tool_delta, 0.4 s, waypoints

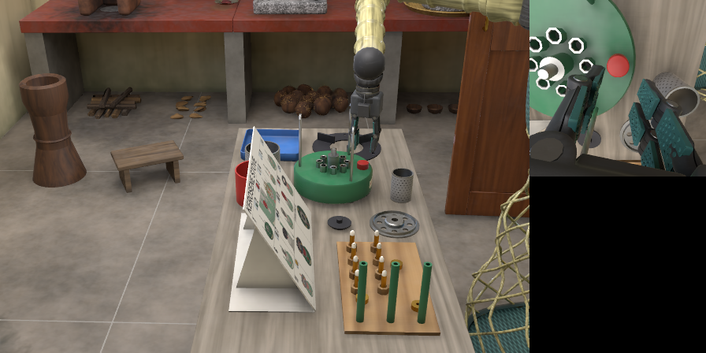R 269 787 1692, 0 100 0, 94 0 -34, 41. Camera 943, -1 47 88, 100 2 0

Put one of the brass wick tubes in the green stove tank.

R462536428500500498500
